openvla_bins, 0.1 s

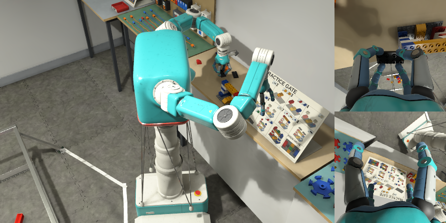R 364 -40 1458, 5 74 67, -19 -65 73, 126, tips 0 -73 123, 72 0 123, 0 72 123, -72 0 123. L 317 -230 2072, 5 74 67, 89 27 -37, 38, tips 0 25 122, 28 0 123, 0 -26 123, -26 0 123. Base. Camera 1375, -5 -74 -67

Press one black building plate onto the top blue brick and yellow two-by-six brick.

128 128 128 128 128 128 255 128 128 128 128 128 128 128 128 128 128 128 128 134 136 118 128 124 125 47 128 128 128 128 128 128 128 128 128 128 128 128 128 128 128
